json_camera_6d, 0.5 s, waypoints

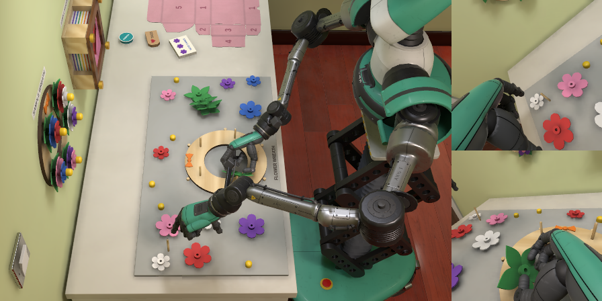R 37 70 1827, -11 99 7, -99 -11 -6, 13, tips 17 27 106, 17 67 108, 7 43 74, -9 40 66, -21 39 60. L -77 207 1575, -2 64 77, 100 0 3, 72, tips 15 12 123, 15 -105 124, 6 -44 75, -10 -40 66, -21 -39 60. Base. Camera 1491, 2 -64 -77
{"right": {"position": [0.037, 0.070, 1.827], "rotation": [0.048, 0.079, -0.996, -0.992, -0.109, -0.057], "gripper": 0.013, "thumb": [0.017, 0.027, 0.106], "index": [0.017, 0.067, 0.108], "middle": [0.007, 0.043, 0.074], "ring": [-0.009, 0.040, 0.066], "little": [-0.021, 0.039, 0.060]}, "left": {"position": [-0.077, 0.207, 1.575], "rotation": [-0.022, -0.766, 0.643, 0.999, -0.003, 0.032], "gripper": 0.072, "thumb": [0.015, 0.012, 0.123], "index": [0.015, -0.105, 0.124], "middle": [0.006, -0.044, 0.075], "ring": [-0.010, -0.040, 0.066], "little": [-0.021, -0.039, 0.060]}, "base": [0.000, 0.000, 0.000]}

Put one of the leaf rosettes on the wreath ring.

{"right": {"position": [0.036, 0.077, 1.828], "rotation": [0.047, 0.066, -0.997, -0.993, -0.108, -0.054], "gripper": 0.011, "thumb": [0.017, 0.026, 0.106], "index": [0.019, 0.058, 0.108], "middle": [0.007, 0.043, 0.074], "ring": [-0.009, 0.040, 0.066], "little": [-0.021, 0.039, 0.060]}, "left": {"position": [-0.077, 0.208, 1.575], "rotation": [-0.016, -0.769, 0.639, 1.000, 0.002, 0.028], "gripper": 0.072, "thumb": [0.015, 0.012, 0.123], "index": [0.015, -0.106, 0.124], "middle": [0.006, -0.043, 0.075], "ring": [-0.010, -0.040, 0.066], "little": [-0.021, -0.038, 0.060]}, "base": [0.000, 0.000, 0.000]}
